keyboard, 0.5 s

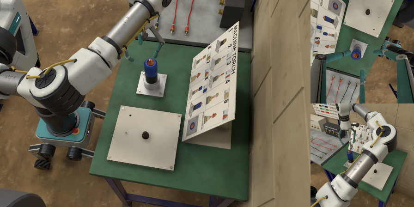R -65 805 651, -2 100 0, -94 -2 33, 80, tips 0 -46 200, 40 23 200, -40 23 199. Camera 1912, -2 88 48, 100 2 0

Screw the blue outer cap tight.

esc
